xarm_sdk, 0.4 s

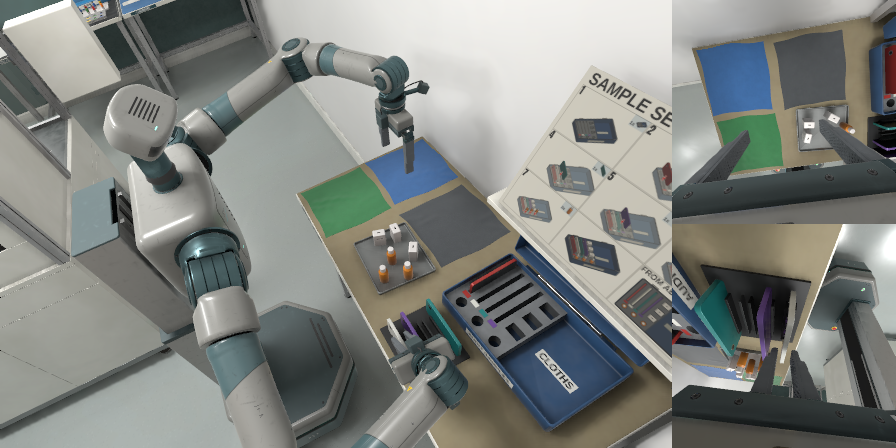R 393 -398 94, 0 69 -73, -100 1 0, 24. L 630 29 269, 0 0 -100, 0 -100 0, 128. Base. Camera 239 -775 1078, 13 63 -77, 90 -40 -18
right.set_servo_cartesian([392.8, -397.6, 94.1, -180.0, 43.2, -90.3])
right.set_gripper_position(157)
left.set_servo_cartesian([629.6, 29.1, 268.8, -179.9, 0.1, 0.1])
left.set_gripper_position(850)
base.move(0.0, 0.0, 0.0)

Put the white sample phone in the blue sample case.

right.set_servo_cartesian([392.3, -396.0, 59.8, -180.0, 43.1, -90.0])
left.set_servo_cartesian([629.7, 29.1, 268.8, -179.9, 0.1, 0.1])
base.move(0.1, 0.1, 0.0)
